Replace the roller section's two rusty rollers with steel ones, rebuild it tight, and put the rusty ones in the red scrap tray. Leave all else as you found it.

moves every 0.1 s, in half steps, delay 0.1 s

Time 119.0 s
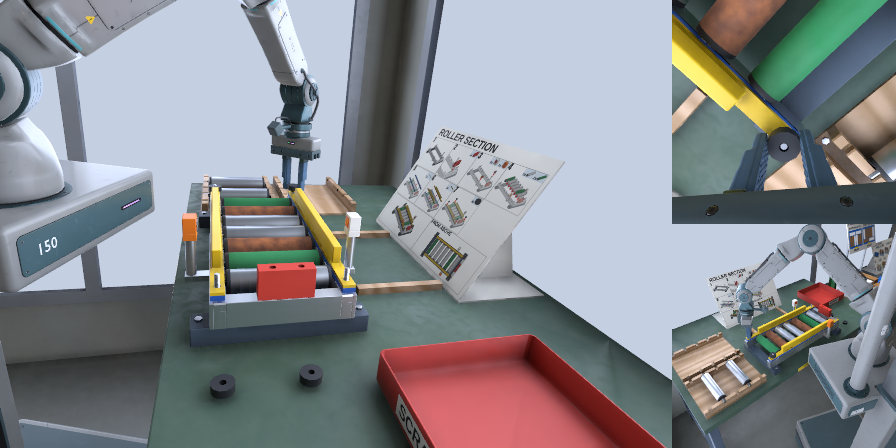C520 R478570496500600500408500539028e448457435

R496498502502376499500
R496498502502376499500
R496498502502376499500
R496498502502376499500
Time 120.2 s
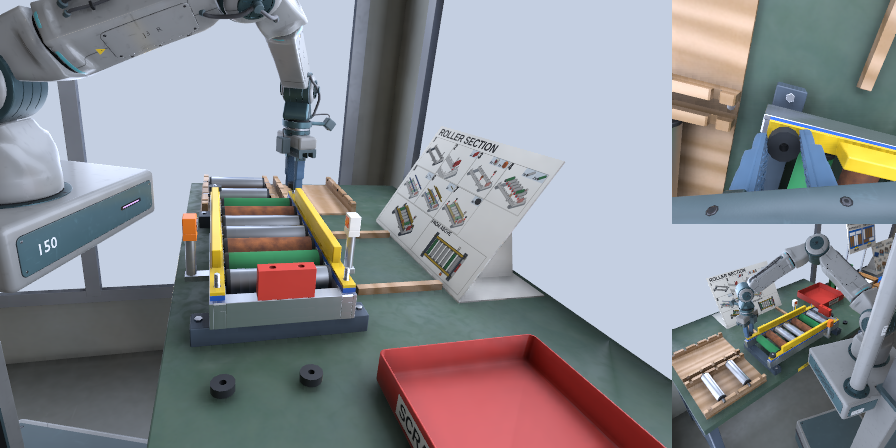C520 R478569496500600500565500424028e463472419

hold
hold
hold
R498482501
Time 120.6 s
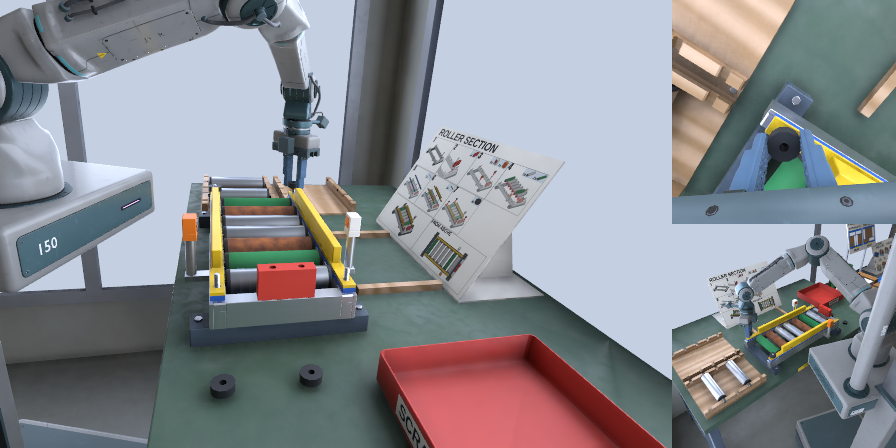C520 R478569496500600500581500441028e464473418

R497462504500504500500
R500444513500520500500
R503440525501542502500e485476514
R510452544501568502500e484486536
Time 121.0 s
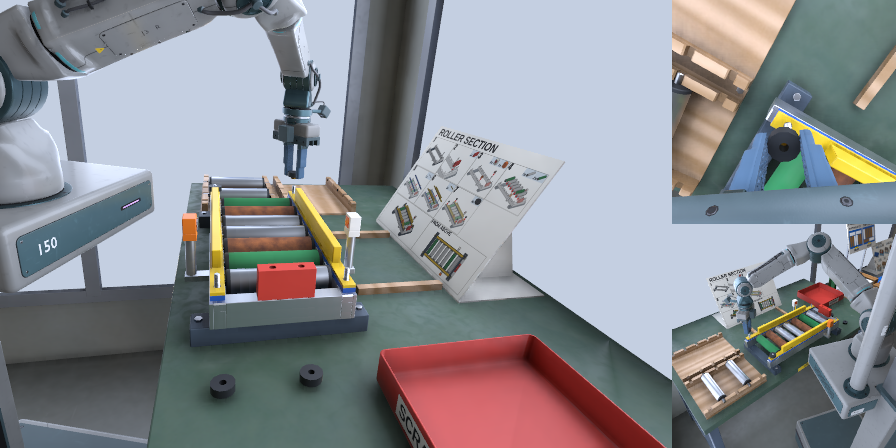C520 R478562497500600500578500437028e463470418

R512472558498588501500e482496555
R512490567498600501500
R513504569500602500500
R513516565500600500500
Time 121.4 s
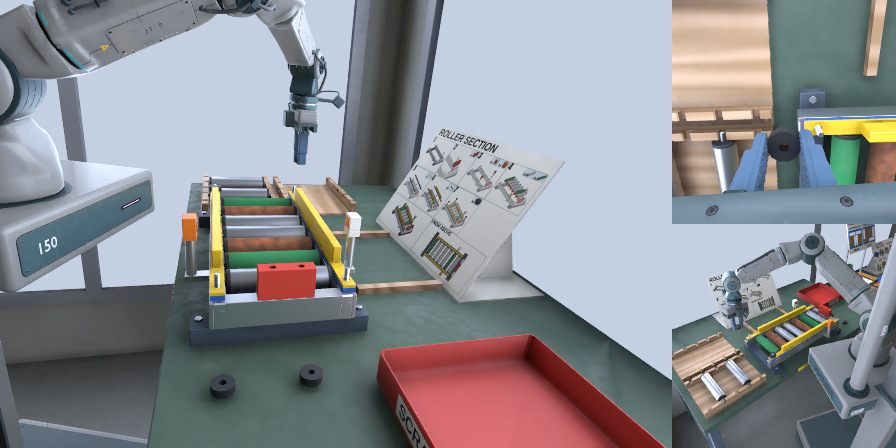C520 R480556510499600500524500403028e459469428

R511528561500600500500
R511540555500602500500
R509550547500602500500
R508558536500600500500e490542549
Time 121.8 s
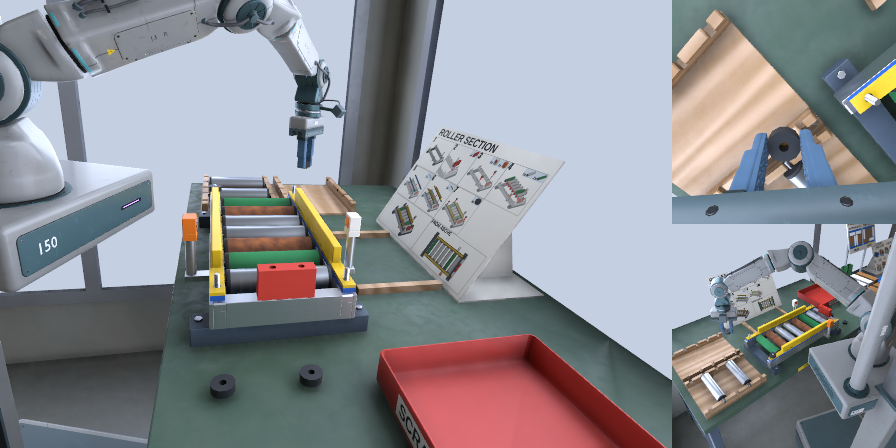C520 R483562522500600500455500411028e455474442

R507564528500600500500e492542544
R505568520500602500500e491538537
R502568514500598500500e490534536
R500570509500586500500e494536529
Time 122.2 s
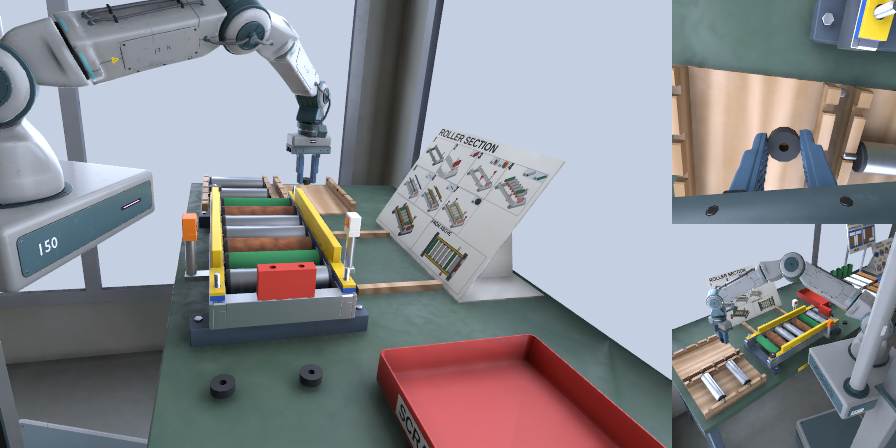C520 R484575527500600500408500462028e453482452

R501568506500570500500
R501554502500542500500
R500538500500518500500
R500524500
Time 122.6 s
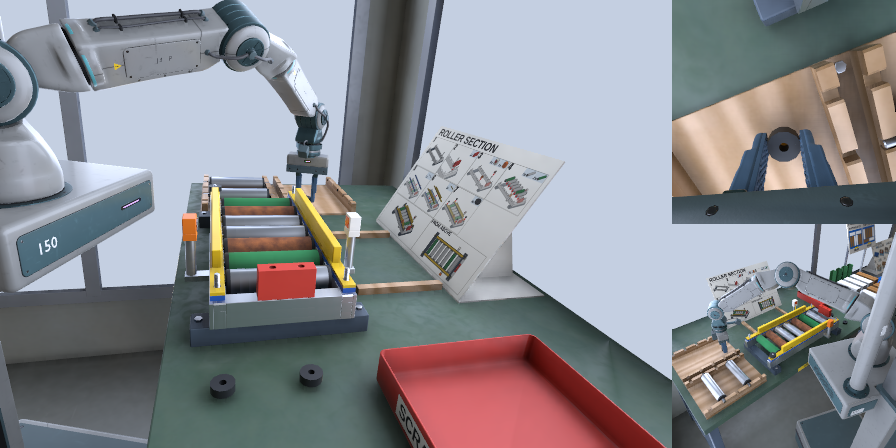C520 R484587529500600500400500502028e452489457

R499520498
R499512498
hold
hold
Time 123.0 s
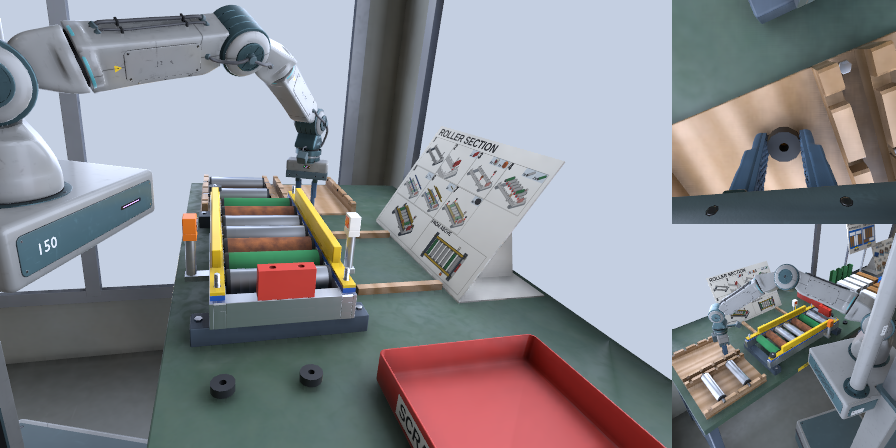C520 R484590529500600500400500503028e452491457

R500500500
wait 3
R500500500500500500518
hold
hold
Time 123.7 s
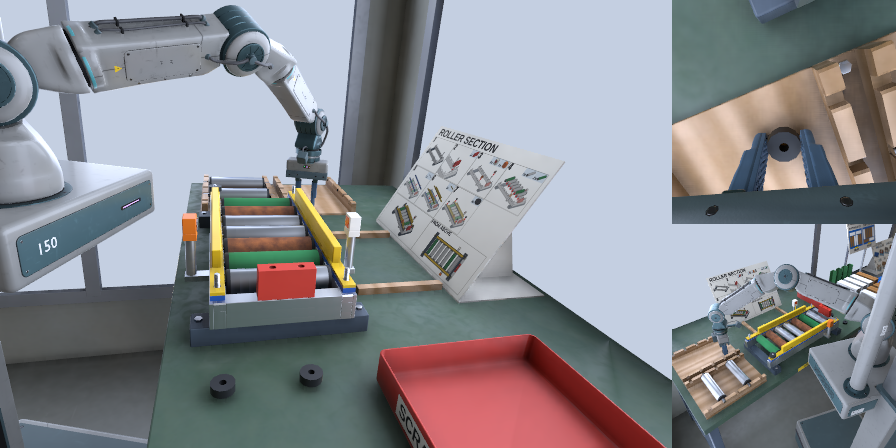C520 R484590529500600500400500503043e452491457

hold
R500492500
R500474500
R498450496500508500500
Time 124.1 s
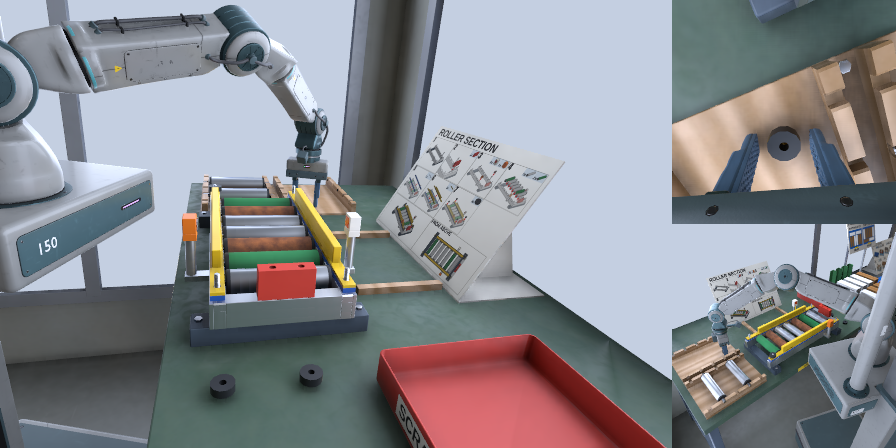C520 R484590529500600500400500503046e452491457

R493420494500530500500
R488406488500556500500
R479406483500580500500
R470420474499598503500
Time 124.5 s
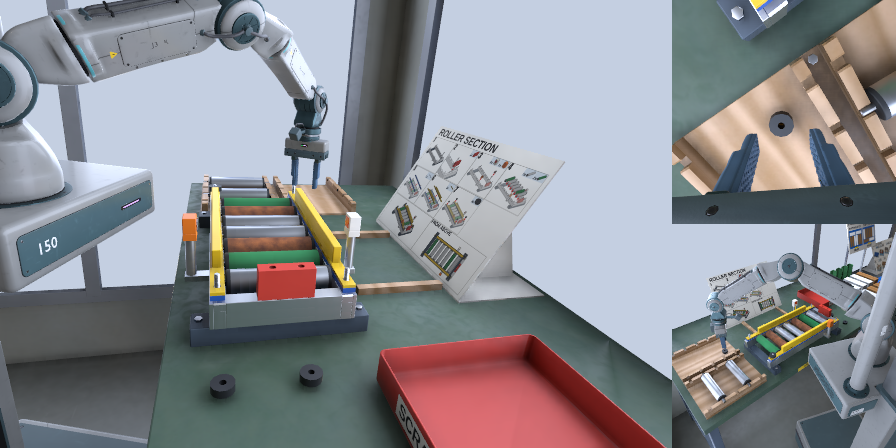C520 R483576528500600500403500522046e450480455

R462430467499606503500
R454440460499606503500
R446448452498606501500
R443458450498606501500
